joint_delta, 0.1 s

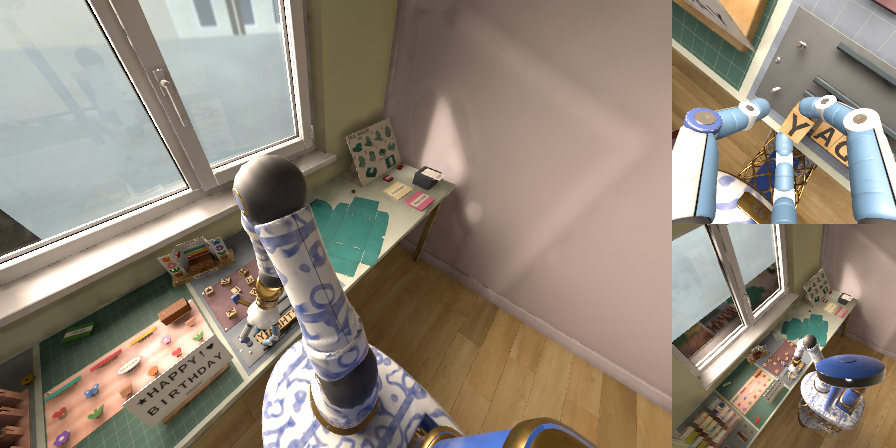R joints 10 26 4 142 60 28 27, 338 78 821, 0 44 -90, -1 -90 -44, 32, tips 0 -23 147, 21 12 147, -21 13 147. Torso joints 508. Base. Head -46 44. Camera -3 92 1537, 50 -52 -69, -72 -69 0

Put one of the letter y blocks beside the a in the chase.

R507514507499516490482485i495499498m506499498 B500500500
